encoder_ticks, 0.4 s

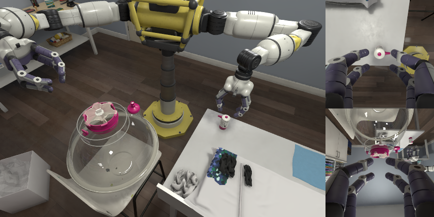R joints 95 38 -75 64 136 -74 -147, 891 -182 1196, 9 86 -50, -100 10 0, 40, tips 29 -33 234, 29 33 234, -29 32 234, -29 -33 235. L joints 88 96 -91 137 -95 83 -57, 418 575 821, 10 -2 -99, -16 -99 0, 72, tips 30 49 234, 29 -49 235, -29 -49 234, -29 49 234. Torso joints 555. Camera 1269 477 1655, -62 -26 -74, -37 93 -2
3134,2476,1191,2776,3594,1211,372,40,29,-33,234,29,33,234,-29,32,234,-29,-33,235,3052,3135,1016,3608,971,2995,1397,72,30,49,234,29,-49,235,-29,-49,234,-29,49,234,555

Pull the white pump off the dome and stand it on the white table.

3134,2476,1191,2776,3594,1211,373,41,29,-33,235,29,33,234,-29,33,235,-29,-33,235,3060,3129,1035,3604,994,3020,1398,72,30,49,234,29,-49,235,-29,-49,234,-29,49,234,555
